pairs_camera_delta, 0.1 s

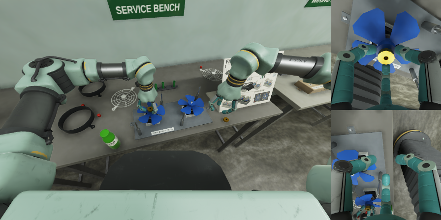R 259 -12 535, 0 62 79, -35 74 -58, 43, tips 0 -29 146, 26 15 146, -26 15 146. L -84 -7 606, 0 62 78, 35 -73 58, 40, tips 0 28 147, 25 -14 147, -24 -14 146. Base. Head 0 52. Camera 588, 0 -62 -79

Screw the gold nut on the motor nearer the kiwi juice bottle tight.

R: position x=+0 y=+0 z=+0 thumb thumb_x=+0 thumb_y=-1 thumb_z=+0 index index_x=+0 index_y=+0 index_z=+0 middle middle_x=+0 middle_y=+0 middle_z=+1 | L: position x=+0 y=+0 z=-1 rotation rx=-0.1 ry=-23.6 rz=-29.2 thumb thumb_x=+0 thumb_y=+0 thumb_z=+0 index index_x=+0 index_y=+0 index_z=+0 middle middle_x=+0 middle_y=+0 middle_z=+0 | base forward=+0 left=+0 turn_left=+0.0
